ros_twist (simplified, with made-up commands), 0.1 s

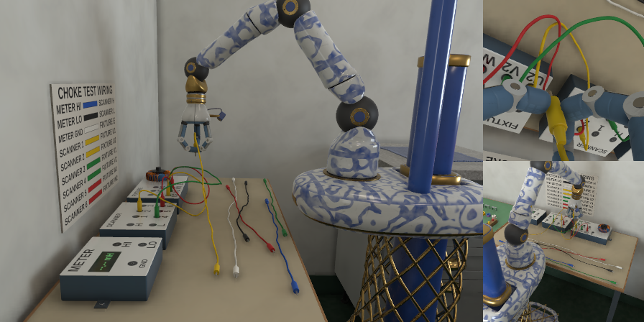R 516 -98 994, 0 13 -99, 0 99 13, 6, tips 0 -20 132, 5 3 131, -6 3 131. Base. Camera 413 1010 1210, -3 -98 -21, -100 3 3

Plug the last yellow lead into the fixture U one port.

twist: {linear: {x: 0.229, y: 0.020, z: -0.012}, angular: {x: 0.19, y: -0.03, z: 0.01}}
gripper: {position: 0.000}
thumb: {thumb_x: 0.000, thumb_y: 0.000, thumb_z: 0.000}
index: {index_x: 0.000, index_y: 0.000, index_z: 0.000}
middle: {middle_x: 0.000, middle_y: 0.000, middle_z: 0.000}
cmd_vel: {linear: {x: 0.000, y: 0.000}, angular: {z: 0.00}}
